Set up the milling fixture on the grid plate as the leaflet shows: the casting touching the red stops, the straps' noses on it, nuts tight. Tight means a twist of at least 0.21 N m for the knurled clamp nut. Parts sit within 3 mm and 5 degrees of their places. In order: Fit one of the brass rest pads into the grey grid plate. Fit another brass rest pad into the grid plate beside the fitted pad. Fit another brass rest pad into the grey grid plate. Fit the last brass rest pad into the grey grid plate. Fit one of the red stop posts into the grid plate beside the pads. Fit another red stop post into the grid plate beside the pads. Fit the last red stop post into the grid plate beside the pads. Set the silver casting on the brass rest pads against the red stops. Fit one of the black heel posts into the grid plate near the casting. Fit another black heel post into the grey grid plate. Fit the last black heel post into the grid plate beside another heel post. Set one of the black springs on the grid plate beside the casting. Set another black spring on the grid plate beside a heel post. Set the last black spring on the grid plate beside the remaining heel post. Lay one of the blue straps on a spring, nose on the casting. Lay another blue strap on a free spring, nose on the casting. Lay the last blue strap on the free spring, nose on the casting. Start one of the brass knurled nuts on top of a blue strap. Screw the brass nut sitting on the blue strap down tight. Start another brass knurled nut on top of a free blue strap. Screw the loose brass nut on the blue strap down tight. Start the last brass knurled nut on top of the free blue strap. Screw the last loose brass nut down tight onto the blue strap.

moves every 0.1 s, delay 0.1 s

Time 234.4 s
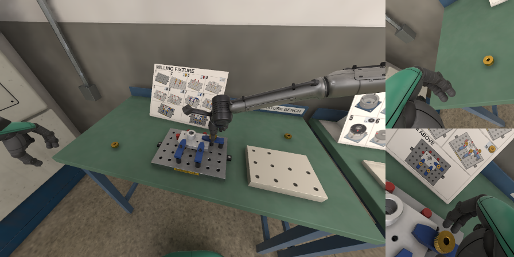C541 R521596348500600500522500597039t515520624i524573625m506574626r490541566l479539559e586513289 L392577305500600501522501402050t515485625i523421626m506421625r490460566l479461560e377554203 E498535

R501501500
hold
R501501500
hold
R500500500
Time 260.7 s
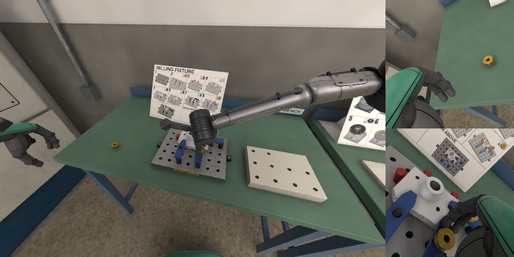C541 R507596330501600499500501600039t515520625i524573626m506574626r490540562l478539557e587514290 L392577305500600501522501402050t515485625i523421626m506421625r490460566l479461560e377554203 E498535

R502500500499448501500l501500502
R502500501499456502500r500501501e520496485
R501499501500464502500r500501501l500500502
R501498501500469501500i499499500r500501501l500500501
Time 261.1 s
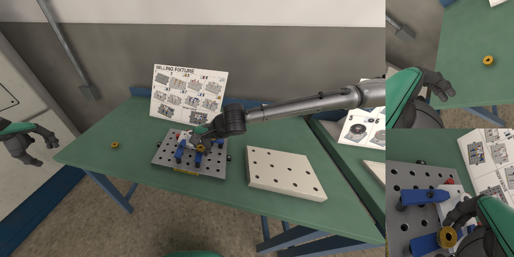C541 R507596329501600499439501579039t515520625i524574626m506574626r490539565l479539559e595514284 L392577305500600501522501402050t515485625i523421626m506421625r490460566l479461560e377554203 E498535

R500499502500470501500e508513499
R500499502500469501500m501499499
R501500501499468501500
R501500501499468501500
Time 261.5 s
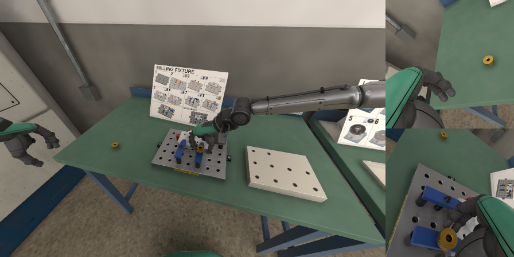C541 R507596330501600500410501543039t515520625i523573626m506574626r490540566l479539560e599518283 L392577305500600501522501402050t515485625i523421626m506421625r490460566l479461560e377554203 E498535

R501500501500464501500
R500500501500456500500
R500500501500449500500m499500500e472521521
R499500501500445501500m499499500
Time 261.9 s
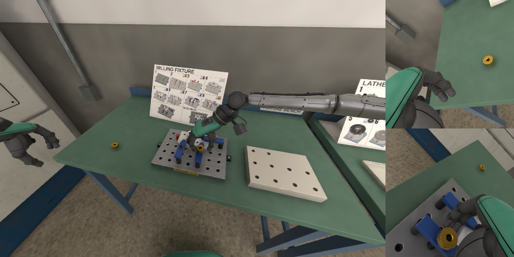C541 R508596330501600500402501480039t515520625i523573626m507574625r490540566l479539560e593533290 L392577305500600501522501402050t515485625i523421626m506421625r490460566l479461560e377554203 E498535

R499499501500443501500e454511524
R499500501500442500500
R499499501500442499500e444501518
R499499501500443499500
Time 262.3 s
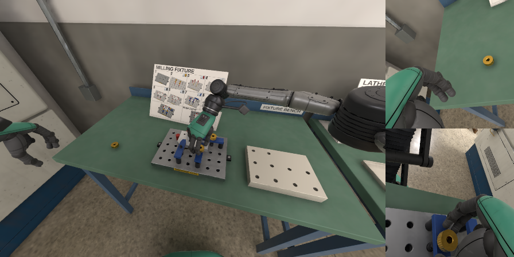C541 R507596330499600500451499413038t515520625i523573626m506573625r490540566l479539560e572536298 L392577305500600501522501402050t515485625i523421626m506421625r490460566l479461560e377554202 E498535

R499499501501443499500e451496508
R499501500501443499500
R499500501501447498500e467492501
R500499501501457498500
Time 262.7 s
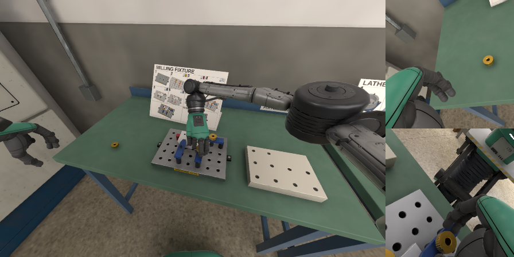C541 R507596330498600499523500403038t515520625i523573626m506573625r490540566l479539560e558536300 L392577305500600501522501402050t515485625i523421626m506421625r490460566l479461560e377554203 E498535

R501499501502469499500
R501500501502485499500
R501500501501496499500
hold
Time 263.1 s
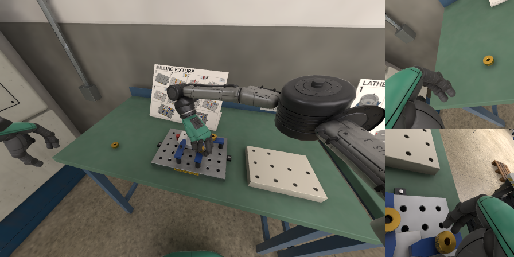C541 R507596330499600500565500424038t515520625i523573626m506573625r490540566l479539560e553533300 L392577305500600501522501402050t515485625i523421626m506421625r490460566l479461560e377554203 E498535

hold
R499499500t500505500i500495500m501496500
R499499499500502500500t500506500i500494500
R500499500500504500500i500494500m500495500
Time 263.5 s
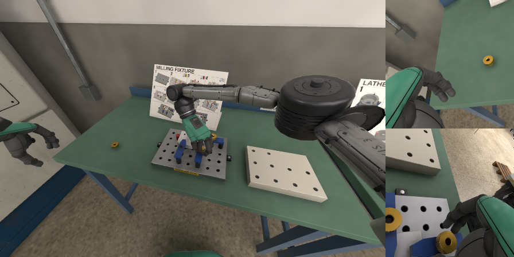C541 R507596330500600500565500424037t515521625i523572626m506572625r490540566l479539560e553533300 L392577305500600501522501402050t515485625i523421626m506421625r490460566l479461560e377554203 E498535

R500500500500506500500t500505500i500494500m500495500
R500500500500514500500t500500499i500494500m500495500
R500500500500525500500t500505499i500497499m500498499e507502500
R500500500501538500500t502517495i499493497m499494497r500500498l500501498
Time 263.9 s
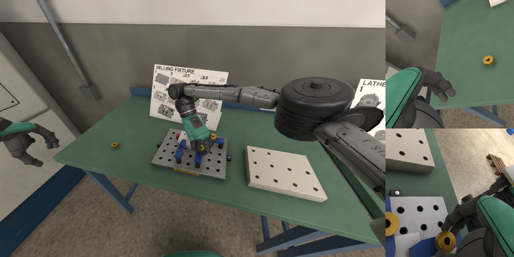C541 R507596330500600500555500417027t515525625i524566626m507568626r490540566l479539560e553534300 L392577305500600501522501402050t515485625i523421626m506421625r490460566l479461560e377554203 E498535

R500500500501549500500t503527491i498488495m499490495r500500497l501500497
R500500500500554500500t504528490i498486495m499488495e536504497
R500500500500555501500r500500497l501501497
R499500500500555501500i498485496m500488496r500500497l501500498e549498489
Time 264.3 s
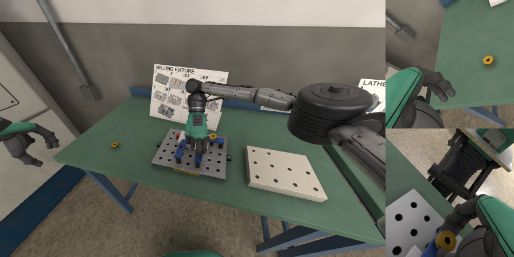C541 R507596330501600501491501400024t515528624i524566625m506567624r490540563l479539557e564536300 L392577305500600501522501402050t515485625i523421626m506421625r490460566l479461560e377554202 E498535

R499500500500555500500t503526491l500500498
R499500500500555500500r500500497l500500498e548493482
R499500500501555501500
R500501500501555501500r500501497l500501498
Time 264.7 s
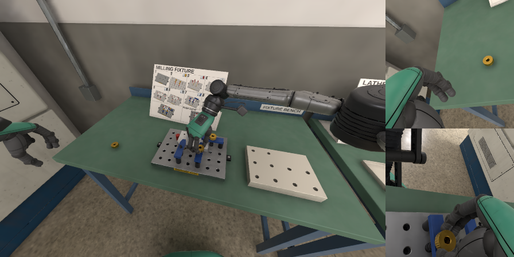C541 R506596331501600500420501440024t516527624i524566625m506567625r491540560l479540554e584534295 L392577305500600501522501402050t515485625i523421626m506421625r490460566l479461560e377554203 E498535

R500501500500553500500e531480479
R499501501500546500500e518470484
R499501501500538500500r499501498l500501498e506467490
R500501501500534500500 Le500501501
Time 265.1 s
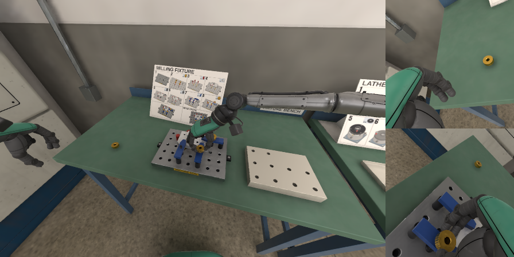C541 R506596331501600500401501512024t515527624i524565625m506566625r491541558l479540553e597526286 L392577305500600501522501402050t515485625i523421626m506421625r490460566l479461560e377554203 E498535

R500501501501532500500
R500501501500530500500r500502499e491474497
R500501501500529499500e497493500
R500501500500530499500e503512503
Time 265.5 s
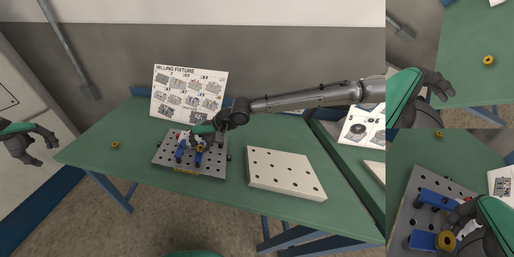C541 R506596330500600499420500560024t515527624i524565625m506566625r490542556l478541551e596513284 L392577305500600501522501402050t515485625i523421626m506421625r490460566l479461560e377554203 E498535

R500501501500538499500e498522509
R500501501500548499500
R500501502501554499500
R500501502501555499500
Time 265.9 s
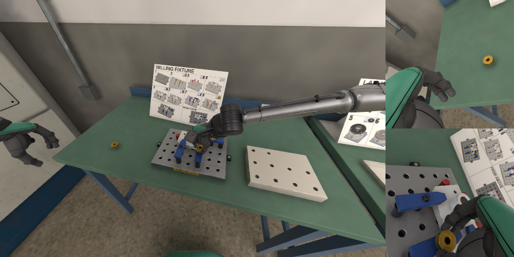C541 R506596330499600499460501592024t515527624i524565625m506567625r490543556l478541551e594518287 L392577305500600501522501402050t515485625i523421626m506421625r490460566l479461560e376554203 E498535

R500501502500555499500e455501522
R500500502500556498500
R500500501500556498500e450501516
R500500501500556498500
